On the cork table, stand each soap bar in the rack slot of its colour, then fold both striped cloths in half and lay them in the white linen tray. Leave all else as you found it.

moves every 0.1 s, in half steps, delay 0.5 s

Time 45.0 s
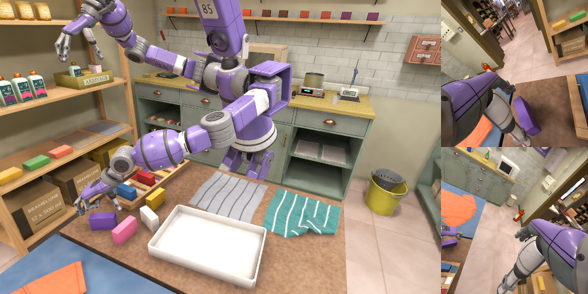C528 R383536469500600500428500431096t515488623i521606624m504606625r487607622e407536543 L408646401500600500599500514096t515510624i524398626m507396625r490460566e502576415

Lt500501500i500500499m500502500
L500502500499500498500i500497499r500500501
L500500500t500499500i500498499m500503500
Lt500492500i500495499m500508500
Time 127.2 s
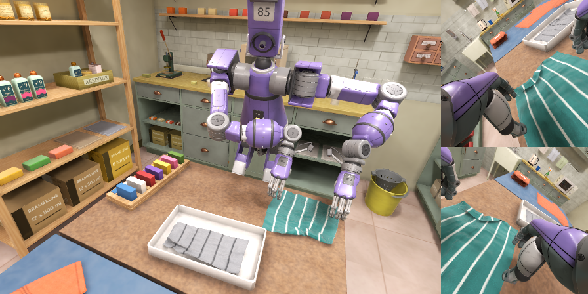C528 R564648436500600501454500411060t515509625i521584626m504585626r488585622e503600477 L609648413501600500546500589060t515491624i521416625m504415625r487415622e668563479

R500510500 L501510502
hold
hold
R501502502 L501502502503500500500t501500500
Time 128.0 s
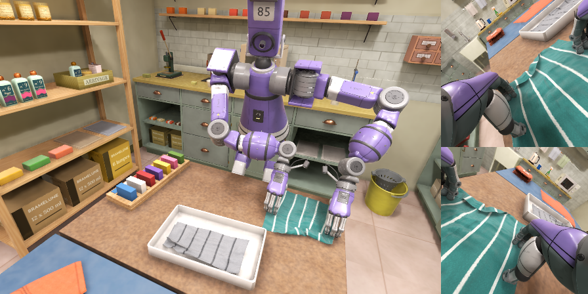C528 R563662431500600499454499411061t515509625i521584626m504584625r488585622e504609484 L607662408500600499546501589061t514491624i521416625m504415625r487415622e662564465

Rt500504500i500495500m500495500r500495500 Lt500496500i500505500m500505500r500505500
Rt500504500i500495500m500495500r500495500 Li500505500m500505500r500505500
Rt500504500i500495500m500495500r500495500 Lt500497500i500505500m500505500r500505500
Rt500504500i500494500m500495500r500495500 Lt500497500i500505500m500505500r500505500
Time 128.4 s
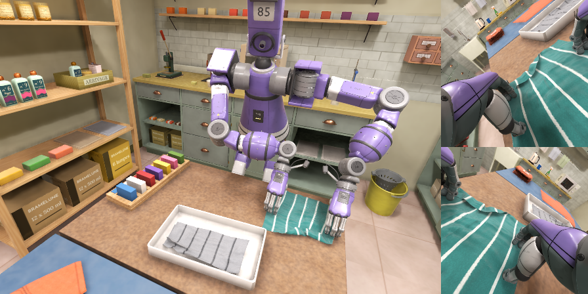C528 R563662432500600499454499411057t515512625i521582626m504584625r488583622e504609484 L607662408500600500546500589056t515487624i521418625m504416625r487418622e662564466

Rt500504500i500494500m500495500r500495500 Lt500496500i500505500m500505500r500506500
Rt500505500i500494500m500495500r500495500 Li500505500m500505500r500506500
Rt500505500i500494500m500495500r500495500 Lt500496500i500505500m500505500r500506500
Rt500506500i500494500m500495500r500495500 Lt500496500i500505500m500505500r500506500
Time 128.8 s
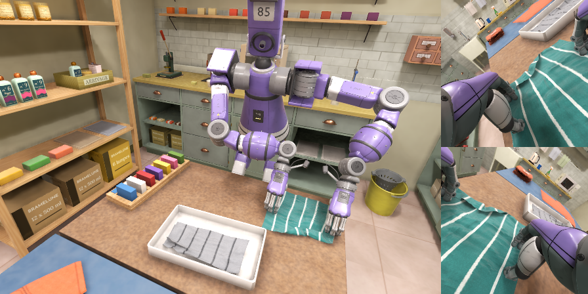C528 R563661432500600500454500411045t515517625i521575626m504578625r488576622e504609484 L607662408500600500546500589045t515482624i521425625m504420625r487424622e662564466

Rt500506500i500494500m500495500r500495500 Lt500496500i500505500m500505500r500506500
Rt500507500i500494500m500495500r500495500 Lt500496500i500505500m500506500r500506500
Rt500507500i500494500m500495500r500495500 Lt500496500i500505500m500506500r500506500
Rt500508499i500493499m500494499r500495500 Lt500496500i500505500m500506500r500506500
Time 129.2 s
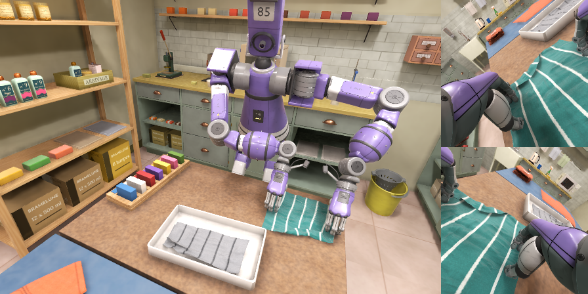C528 R563661432500600500454500411036t515520625i521568626m504572625r488570622e504609484 L607662408500600500546500589036t515478624i521431625m504424625r487431622e662564466

Rt500508499i500493500m500494500r500495500 Lt500496500i500505500m500506499r500506500
Rt500508499i500494500m500495500r500495500 Lt500496500i500506500m500507499r500506500
Ri500495500m500495500r500495500 Lt500496500i500506500m500506499r500506500
Rt500506500i500493499m500495500r500494500 Lt500495500i500506500m500505500r500506500
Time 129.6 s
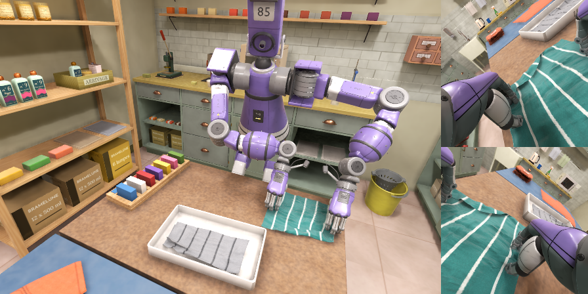C528 R563661432500600500454500411025t515524625i521562626m504566626r488564622e504609484 L607662408500600500546500589027t515474624i521437625m504428626r487438622e662564466

Rt500505500i500493499m500495500r500494500 L500502500t500495500i500508499m500505500r500506500
Rt500506500m500495500r500494500 Lt499495500i500509498m500505500
Rt501507500m500495500r500494500 Lt499495500i500508498m500505500
Rt501508499m500494499 Lt500495500m500505500
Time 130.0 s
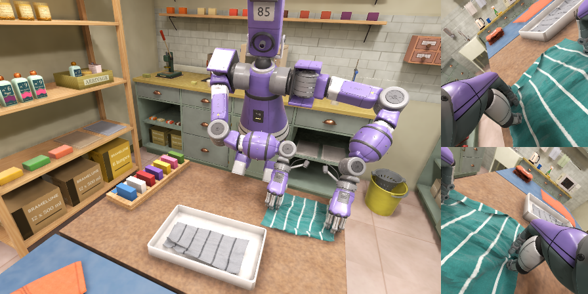C528 R563661432500600500454500411010t515532625i521555626m504559625r488558622e504609484 L607662408500600500546500589017t515469624i521442626m504434625r487446622e662564466

Rt501509499m500494499 Lt500495500m500505500
Rt500509499m501493499 Lt500494500m500506500
Rt501507498m501497499 Lt500493499m500506499
Rt501510497i499497499m501496498 Lt500492499m500506499
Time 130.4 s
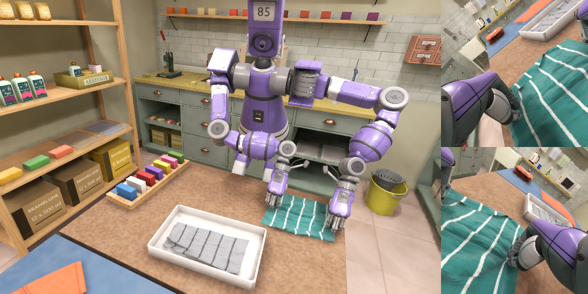C528 R563661432500600500454500411001t514535625i522548625m504555626r488552622e504609484 L607662408500600500546500589006t515464624i521448626m504439625r487452622e662564466

Lt501492499m500506499
Lm500505500
Rt501509497 Lm500506500
Lt501491497i499506498m501504499
